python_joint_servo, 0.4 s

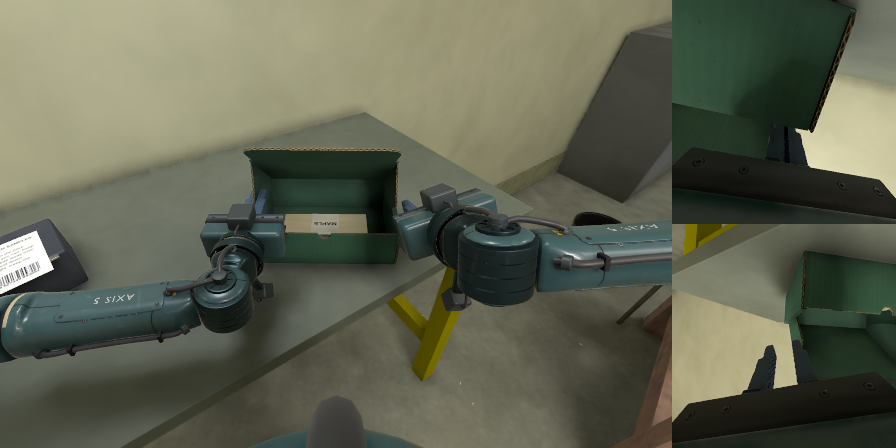R joints 86 46 -99 134 13 -82 77, 493 -124 134, 91 8 -41, -20 95 -26, 24. L joints 58 42 -87 119 -29 -77 94, 546 130 106, 100 -1 -4, 1 100 -1, 3. Torso joints 361. Base. Head 0 42. Camera 113 0 435, 74 0 -67, 0 -100 0
right.servo_j([1.509, 0.801, -1.736, 2.341, 0.229, -1.424, 1.352])
right.gripper.move(0.024)
left.servo_j([1.009, 0.725, -1.512, 2.075, -0.498, -1.347, 1.647])
left.gripper.move(0.003)
torso.move(0.361)
base.move(0.000, 0.000, 0.000)
head.move(0.001, 0.731)

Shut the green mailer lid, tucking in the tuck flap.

right.servo_j([1.921, 0.842, -1.680, 2.150, 1.138, -1.239, 0.389])
right.gripper.move(0.044)
left.servo_j([1.009, 0.724, -1.512, 2.072, -0.493, -1.344, 1.646])
